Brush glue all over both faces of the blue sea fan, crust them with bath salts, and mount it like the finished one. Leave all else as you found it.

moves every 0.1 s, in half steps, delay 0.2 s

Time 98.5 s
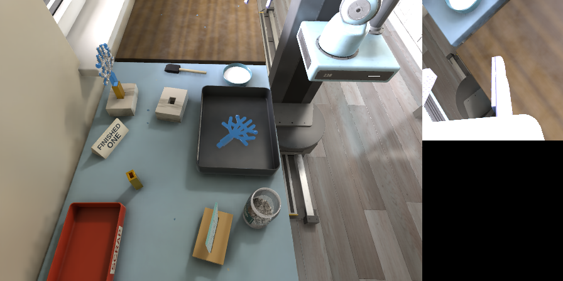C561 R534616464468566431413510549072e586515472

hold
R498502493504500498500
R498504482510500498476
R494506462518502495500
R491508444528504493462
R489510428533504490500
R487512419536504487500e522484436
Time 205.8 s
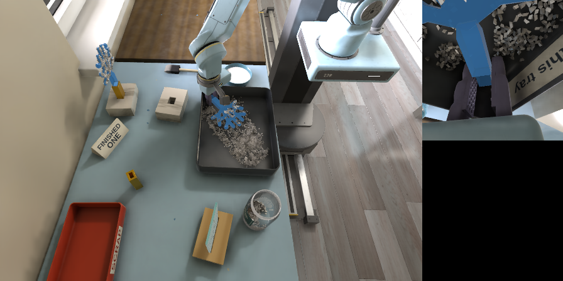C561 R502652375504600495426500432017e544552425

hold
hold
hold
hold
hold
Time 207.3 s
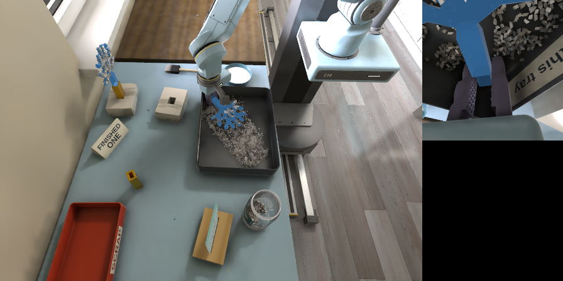C561 R502652375504600495426500432017e544552425

hold
hold
hold
hold
hold
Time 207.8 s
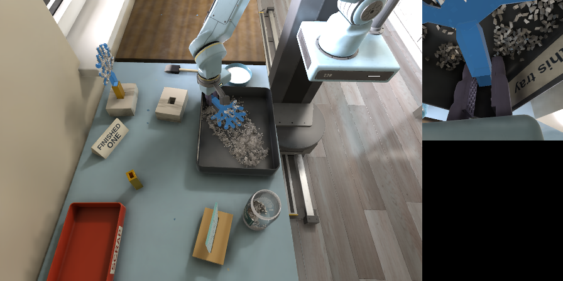C561 R502652375504600495426500432017e544552425

hold
hold
hold
hold
hold
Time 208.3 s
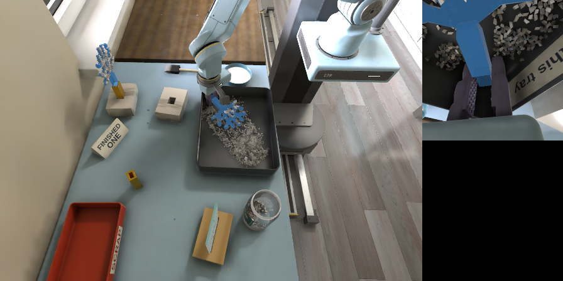C561 R502652375504600495426500432017e544552425

hold
hold
hold
hold
hold
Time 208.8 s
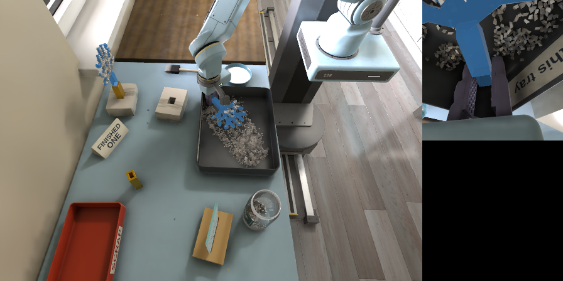C561 R502652375504600495426500432017e544552424

hold
R500500500500500500510
hold
hold
hold
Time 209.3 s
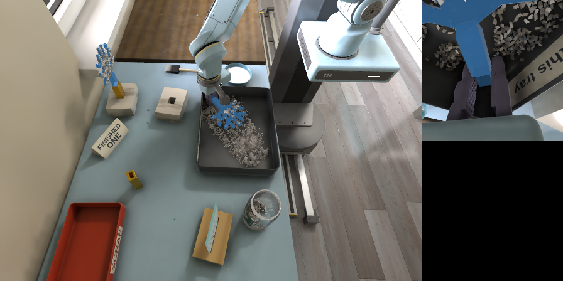C561 R502652375504600495426500432024e544552425

hold
hold
hold
R500500500500500500491
hold
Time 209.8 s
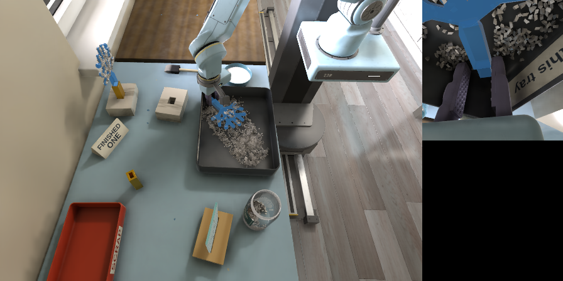C561 R502652375504600495426500432027e544552425

hold
hold
hold
R500500500500500500503
R499500499
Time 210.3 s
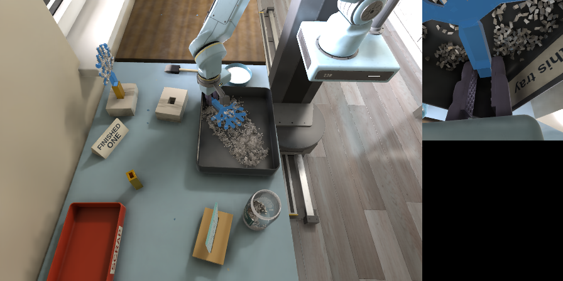C561 R502652375504600495426500432018e544552425

R497500497500500500507
R497502497
R498498496
R501492496
R506486490
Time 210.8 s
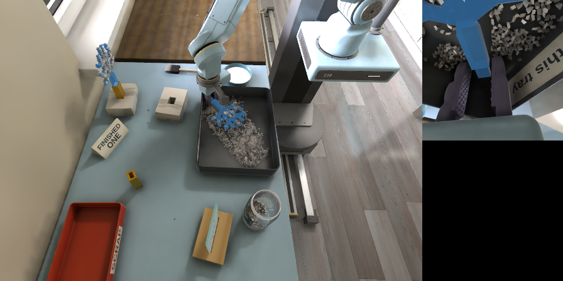C561 R502652375504600495426500432026e544553424

R515480484497500497500
R517480481496500496500e503492505
R515484484496500496500e500496506
R511490488e500498500
R505496494
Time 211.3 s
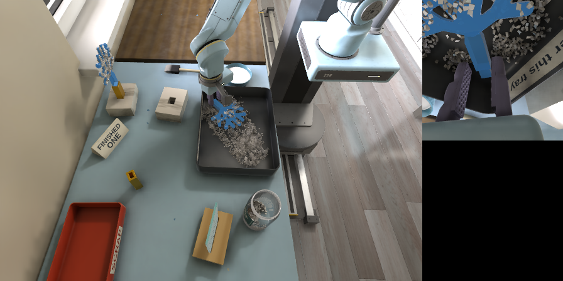C561 R504648371506600493426500432026e545550424

hold
hold
hold
hold
R500498500
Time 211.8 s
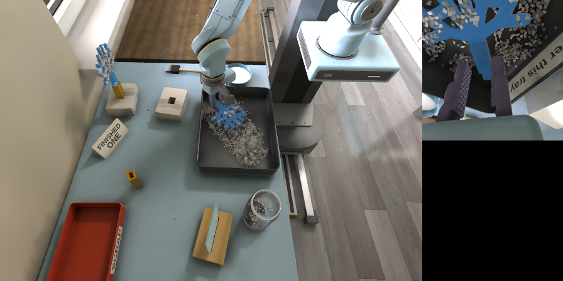C561 R505647370507600493426500432026e545550424

hold
hold
hold
hold
hold
